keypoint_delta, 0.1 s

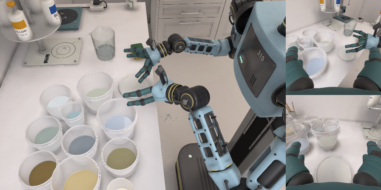R -49 729 746, -89 31 -32, -34 0 94, 112, tips 18 -82 121, 19 84 120, -19 84 120, -19 -84 120. L 3 631 552, -66 43 61, 68 -1 74, 112, tips 19 89 117, 19 -87 118, -19 -87 118, -19 88 117. Camera 874, 0 78 62, 100 0 0

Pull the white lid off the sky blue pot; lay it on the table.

R506461518499513507506513510t500498499i500500500m500501499r500500500 L500500500500500500500500500t500500499i500499499m500498499r500500500
